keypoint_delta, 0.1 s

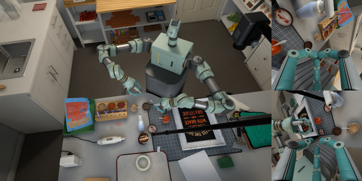R -38 968 597, 60 77 -20, -48 55 68, 19, tips 0 -18 147, 15 9 147, -15 9 146. L 77 1076 538, -67 71 22, -74 -63 -23, 6, tips 0 11 131, 7 -1 132, -12 -7 133. Base. Camera 1280, -6 84 53, 100 7 0

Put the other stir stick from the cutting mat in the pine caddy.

R499500500503496497499501503t500500500i499500500m500500500 L463485530493488504483482504t500499499i495499498m505503496 B500500500
